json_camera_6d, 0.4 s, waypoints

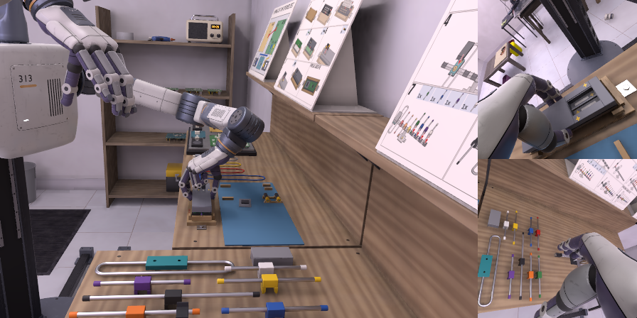R -215 -86 589, -5 96 28, 92 15 -35, 96, tips 15 -12 123, 21 106 124, 4 106 125, -13 107 122, -28 104 102. L -99 94 1031, -6 96 28, 99 3 12, 41, tips 15 -19 125, 24 -75 126, 6 -75 125, -10 -43 56, -22 -42 51. Base. Camera 1210, 5 -96 -28
{"right": {"position": [-0.215, -0.086, 0.589], "rotation": [0.378, -0.247, 0.892, 0.925, 0.148, -0.351], "gripper": 0.096, "thumb": [0.015, -0.012, 0.123], "index": [0.021, 0.106, 0.124], "middle": [0.004, 0.106, 0.125], "ring": [-0.013, 0.107, 0.122], "little": [-0.028, 0.104, 0.102]}, "left": {"position": [-0.099, 0.094, 1.031], "rotation": [-0.103, -0.287, 0.952, 0.993, 0.027, 0.116], "gripper": 0.041, "thumb": [0.015, -0.019, 0.125], "index": [0.024, -0.075, 0.126], "middle": [0.006, -0.075, 0.125], "ring": [-0.010, -0.043, 0.056], "little": [-0.022, -0.042, 0.051]}, "base": [0.000, 0.000, 0.000]}

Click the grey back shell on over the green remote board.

{"right": {"position": [-0.215, -0.086, 0.589], "rotation": [0.378, -0.247, 0.892, 0.925, 0.148, -0.351], "gripper": 0.096, "thumb": [0.015, -0.012, 0.123], "index": [0.021, 0.106, 0.124], "middle": [0.004, 0.106, 0.125], "ring": [-0.013, 0.107, 0.122], "little": [-0.028, 0.104, 0.102]}, "left": {"position": [-0.100, 0.111, 1.036], "rotation": [-0.103, -0.293, 0.951, 0.993, 0.023, 0.114], "gripper": 0.027, "thumb": [0.019, -0.061, 0.108], "index": [0.022, -0.052, 0.120], "middle": [0.005, -0.053, 0.117], "ring": [-0.010, -0.044, 0.056], "little": [-0.021, -0.041, 0.052]}, "base": [0.000, 0.000, -0.001]}
